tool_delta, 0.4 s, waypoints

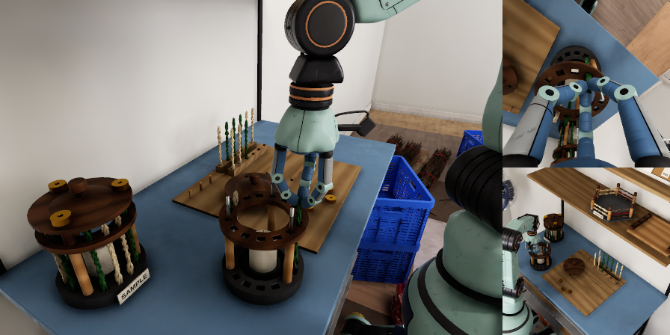R 80 270 410, -1 100 -4, -40 -4 -91, 2, tips 0 -6 146, 10 4 147, -10 4 147. Base. Camera 1258, 0 47 88, 100 0 0

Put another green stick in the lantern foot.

R500499517500500500498t500503498i491498496m509498496 B500500500
